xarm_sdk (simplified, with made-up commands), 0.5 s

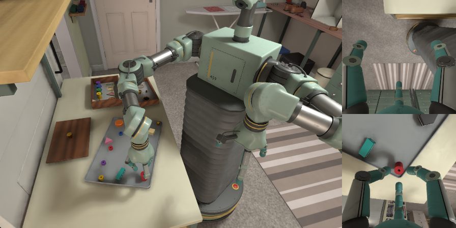R 555 -2 73, -1 0 -100, -66 75 1, 41, tips 0 -29 147, 24 14 146, -25 14 147. L 364 271 240, 0 0 -100, 0 -100 0, 142, tips 0 82 147, 71 -41 147, -71 -41 147. Base. Camera 802 389 764, -53 -53 -66, -72 69 3
right.set_servo_cartesian([554.6, -1.5, 73.2, 179.7, -0.1, -138.9])
right.set_gripper_position(246)
right.move_thumb(0.0, -28.9, 146.6)
right.move_index(24.3, 13.9, 146.4)
right.move_middle(-24.9, 14.2, 146.7)
left.set_servo_cartesian([363.6, 271.4, 239.6, 179.9, 0.1, 0.0])
left.set_gripper_position(850)
left.move_thumb(0.0, 82.0, 146.6)
left.move_index(71.1, -41.0, 146.5)
left.move_middle(-71.1, -41.0, 146.5)
base.move(0.0, 0.0, 0.0)

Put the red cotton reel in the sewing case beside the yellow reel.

right.set_servo_cartesian([555.6, 2.0, 66.1, 179.7, 0.2, -138.9])
right.set_gripper_position(248)
right.move_thumb(0.0, -28.1, 146.6)
right.move_index(24.3, 14.0, 146.2)
right.move_middle(-24.3, 13.7, 146.6)
left.set_servo_cartesian([363.5, 270.4, 239.9, 180.0, 0.1, 0.0])
base.move(-0.1, 0.0, 0.0)
